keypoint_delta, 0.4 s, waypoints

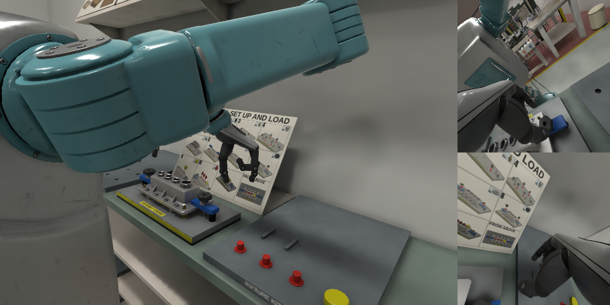R 35 221 607, 0 100 0, 98 0 22, 31, tips 15 15 124, 15 79 126, 7 43 74. L -247 227 792, 0 100 0, 50 0 86, 30, tips 15 -16 124, 15 -78 125, 7 -44 74. Base. Camera 355, 1 25 97, 100 -4 0

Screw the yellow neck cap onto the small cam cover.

R574502438505499478496499520t500500501i500501500m500500500 L482475513477501501525500497t500500500i499500500m500500500 B500500500
